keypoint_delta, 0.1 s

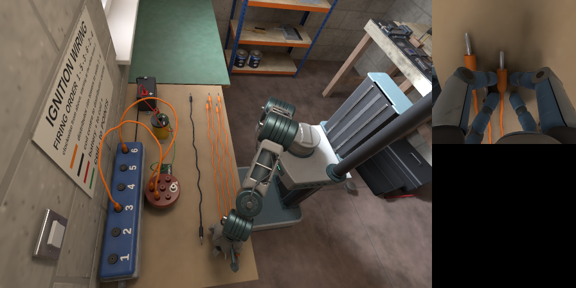R 147 876 144, 0 100 0, -79 0 62, 34, tips 0 -27 158, 26 0 158, 0 26 158, -25 0 157. Base. Camera 1715, 11 83 55, 99 -14 0

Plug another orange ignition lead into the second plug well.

R500502501496500502503500497t500500500i501500500m500500500r498500501 B500500500
